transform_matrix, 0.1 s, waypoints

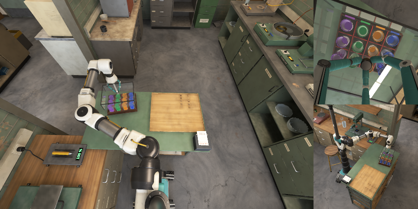R 345 -737 206, 0 0 -100, -100 2 0, 20, tips 0 -15 199, 15 9 199, -14 8 199. Base. Head -88 58. Camera -18 -83 1077, 2 -52 -85, -100 -3 0
matrix: -0.016 -1.000 -0.001 0.345 -1.000 0.016 0.001 -0.737 -0.001 0.001 -1.000 0.206; gripper: 0.020; thumb: 0.000 -0.015 0.199; index: 0.015 0.009 0.199; middle: -0.014 0.008 0.199
base: 0.000 0.000 0.000
head: -1.537 1.013

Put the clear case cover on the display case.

matrix: -0.023 -1.000 0.006 0.343 -1.000 0.023 -0.004 -0.742 0.003 -0.006 -1.000 0.189; gripper: 0.005; thumb: 0.000 0.001 0.194; index: -0.007 -0.004 0.190; middle: 0.007 -0.005 0.189
base: 0.000 0.000 -0.001
head: -1.526 1.013
